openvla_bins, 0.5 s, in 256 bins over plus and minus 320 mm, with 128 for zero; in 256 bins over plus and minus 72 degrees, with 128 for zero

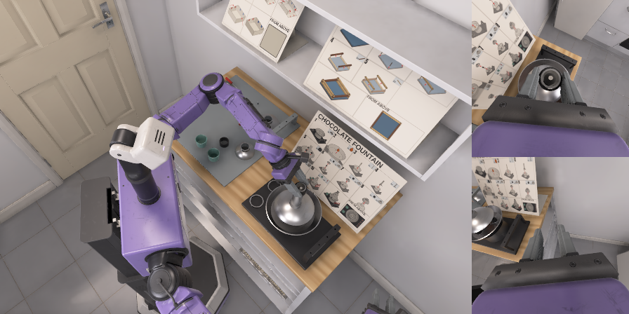R 429 412 1005, 40 -36 85, 89 39 -25, 31. L 218 104 1161, 56 69 46, -53 72 -44, 43. Base. Camera 1325, 0 -53 -85

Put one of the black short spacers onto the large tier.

128 128 128 128 128 128 85 128 142 150 128 128 128 90 128 128 128
